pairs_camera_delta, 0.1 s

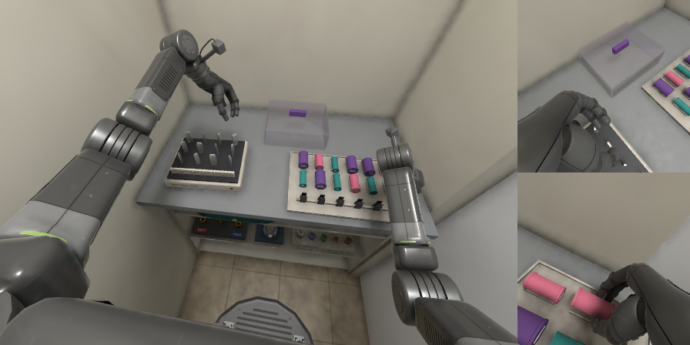R 451 39 716, 3 39 92, 99 9 -7, 25, tips 15 28 124, 23 69 125, 6 68 125, -10 40 61, -21 39 55. L -91 -185 687, 26 89 38, -40 46 -79, 35, tips 15 -22 124, 23 -72 125, 6 -73 125, -10 -40 65, -21 -39 59. Base. Head 9 51. Camera 643, 0 -62 -78

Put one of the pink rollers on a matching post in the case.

R: position x=-35 y=-32 z=-21 rotation rx=+3.9 ry=-4.7 rz=-5.8 grip=-15 thumb thumb_x=+2 thumb_y=+24 thumb_z=-8 index index_x=-1 index_y=-12 index_z=-3 middle middle_x=+0 middle_y=-13 middle_z=-5 ring ring_x=+0 ring_y=+0 ring_z=-2 little little_x=+0 little_y=+0 little_z=-1 | L: position x=+34 y=-2 z=-7 rotation rx=-2.1 ry=+3.0 rz=-4.3 grip=-1 thumb thumb_x=+0 thumb_y=+2 thumb_z=+0 index index_x=+0 index_y=-2 index_z=+0 middle middle_x=+0 middle_y=-2 middle_z=+0 ring ring_x=+0 ring_y=+0 ring_z=+1 little little_x=+0 little_y=+0 little_z=+1 | base forward=+0 left=+0 turn_left=+0.0 | head pan=-0.2 tilt=+0.0
